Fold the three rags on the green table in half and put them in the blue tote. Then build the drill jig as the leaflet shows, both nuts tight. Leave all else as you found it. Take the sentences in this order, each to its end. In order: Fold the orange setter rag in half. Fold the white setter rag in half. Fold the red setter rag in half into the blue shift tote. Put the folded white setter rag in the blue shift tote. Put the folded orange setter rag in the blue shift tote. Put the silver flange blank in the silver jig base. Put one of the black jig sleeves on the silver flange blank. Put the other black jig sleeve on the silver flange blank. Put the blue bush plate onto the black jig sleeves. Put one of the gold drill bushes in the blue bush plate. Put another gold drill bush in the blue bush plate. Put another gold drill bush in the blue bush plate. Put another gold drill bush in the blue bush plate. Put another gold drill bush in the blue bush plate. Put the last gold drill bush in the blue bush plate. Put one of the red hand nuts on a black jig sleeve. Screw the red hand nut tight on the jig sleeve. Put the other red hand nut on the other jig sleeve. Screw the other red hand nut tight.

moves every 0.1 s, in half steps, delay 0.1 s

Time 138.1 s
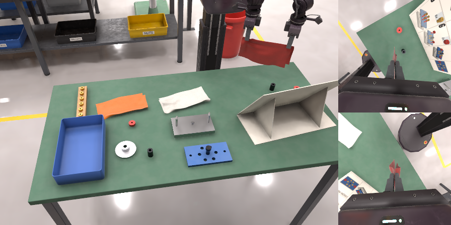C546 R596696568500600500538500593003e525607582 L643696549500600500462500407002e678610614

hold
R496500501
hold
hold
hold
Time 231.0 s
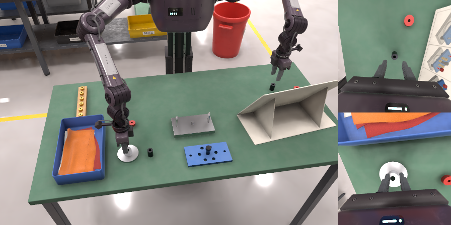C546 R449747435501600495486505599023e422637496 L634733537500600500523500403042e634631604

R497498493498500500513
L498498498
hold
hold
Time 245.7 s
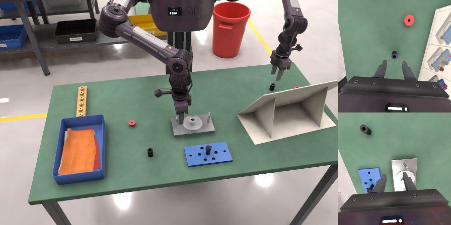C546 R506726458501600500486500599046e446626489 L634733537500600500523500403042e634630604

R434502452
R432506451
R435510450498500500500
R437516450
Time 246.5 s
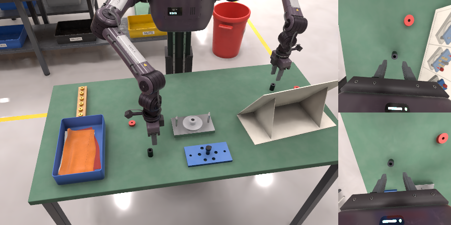C546 R479732435501600500486500599046e440630490 L634733537500600500523500403042e633630604

R485538493
R494526499
R498512502
R497504504
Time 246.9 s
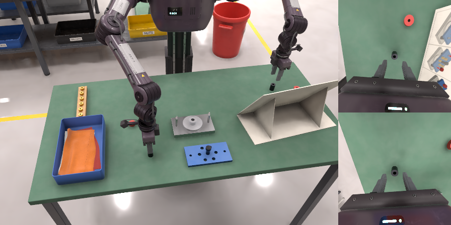C546 R476741432501600500486500599046e443636490 L634733537500600500523500403042e633630604

hold
hold
hold
hold
R500502502 L500506502
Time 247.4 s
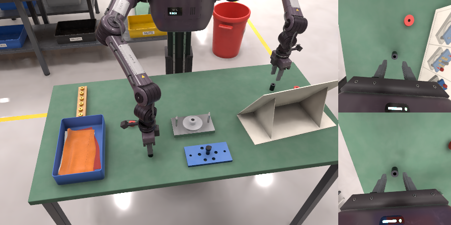C546 R476741432501600500486500599046e443636490 L634733537500600500523500403042e633630604

R500506502 L500514502
R499512504 L499524504e507506487
R497516504e515508495 L500532502e509512484
R498522502 L500540502
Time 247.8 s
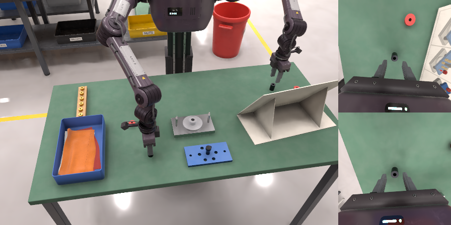C546 R476744432501600500486500599046e443637490 L634737537500600500523500403042e634631602

R500522500500500500500 L500546502
R499522504 L499544504
R499518504 L500534502
R497512504 L500524502e512494470
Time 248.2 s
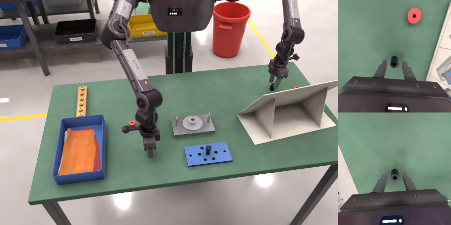C546 R476749432500600500486500599046e446640490 L634747537500600500523500403042e637632597

R495508503 L497516504e510492473
L497508504e507496487
R497500504 Le506496493
hold
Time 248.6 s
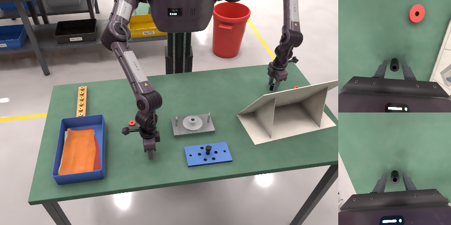C546 R476750432500600500486500599046e447641490 L634751537500600500523500403042e638631593

hold
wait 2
L498498500
R497498504
hold
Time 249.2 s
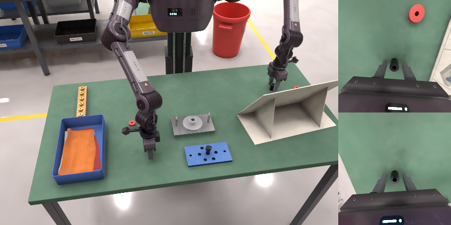C546 R476750432500600500486500599046e447642490 L634751537500600500523500403042e639630593

hold
R497498504500500500460 L498498502500500500460
R497498504500500500460 L498498502500500500460
R497500504500500500460 L498498502500500500460
R498500502500500500460
R500498502500500500471 L498498502500500500466
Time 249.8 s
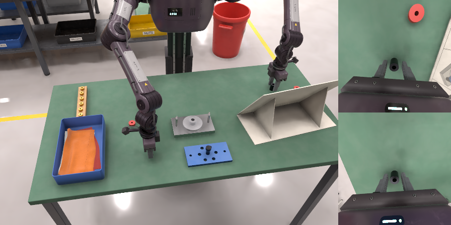C546 R476750432500600500486500599029e447641490 L634751537500600500523500403034e639630593

R499498504
hold
hold
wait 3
R497488504
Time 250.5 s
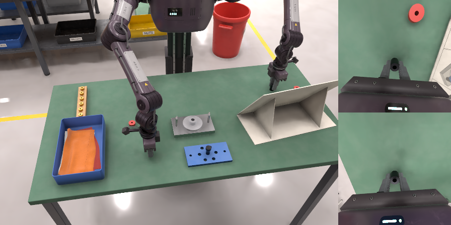C546 R476751432500600500486500599024e447642490 L634750537500600500523500403022e639630592

R499476504
R499462504
R503450507
R507438514
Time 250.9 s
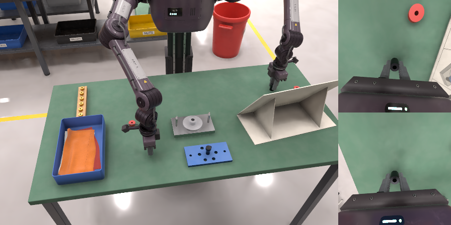C546 R476746432500600500486500599024e445638490 L634750537500600500523500403022e639630592

R512432521
R519434528
R527442536500500500500e487462503
R534454546e489464502
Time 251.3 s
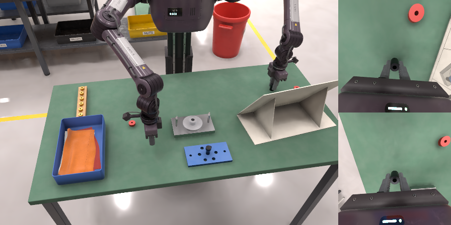C546 R479732436500600500486500599024e438630490 L634750537500600500523500403022e639630592

R538464553 L500498502e500506500
R542472555 Le499510504
R543478558
R543484558
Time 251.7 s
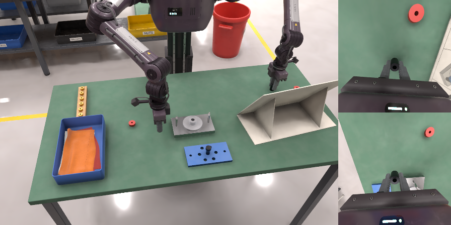C546 R487724447500600500486500599024e436624491 L634750537500600500523500403022e639631593

R542492562
R542498562
R541504559e522502494
R537510550
